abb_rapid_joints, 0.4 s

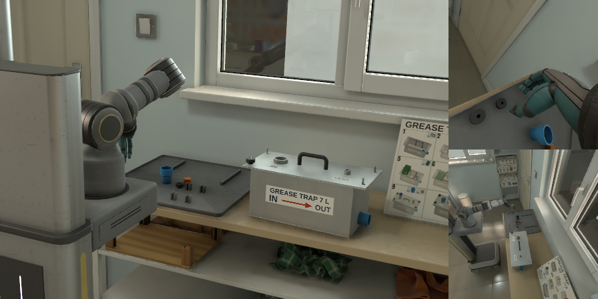R joints 16 69 59 91 -107 36 68, 559 245 88, 1 2 -100, 92 39 2, 36, tips 12 15 104, 18 63 106, 4 64 105. Torso joints 576. Base. Camera -1105 -834 692, 88 38 -28, 41 -91 3
MoveAbsJ [16.5,68.9,58.7,91.0,-106.7,36.1,67.5], vmax, fine, tool0;
g_MoveTo 35.9;
Set_thumb [12.2,15.1,104.2];
Set_index [17.6,63.3,105.5];
Set_middle [3.7,63.8,105.0];
Set_torso [576.1];
Set_base [0.0,0.0,0.0];

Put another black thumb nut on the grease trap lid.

MoveAbsJ [15.1,70.4,58.1,88.6,-104.0,35.3,61.9], vmax, fine, tool0;
g_MoveTo 36.0;
Set_thumb [12.3,14.8,104.2];
Set_index [17.6,63.4,105.5];
Set_middle [3.6,63.2,105.0];
Set_base [0.1,0.0,0.0];
